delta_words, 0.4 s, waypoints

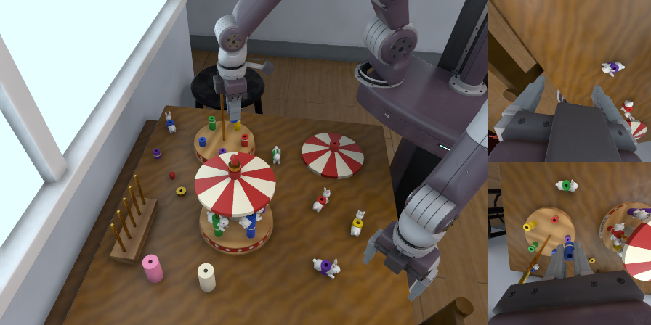R -28 632 774, 1 100 0, 27 -1 -96, 19. L 296 702 349, 0 100 0, -68 0 73, 94. Base. Camera 829, 0 73 68, 100 0 0

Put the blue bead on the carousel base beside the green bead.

R left 94 down 30 away 47 cw 18 tipleft 1 close 18 L right 0 B500500500
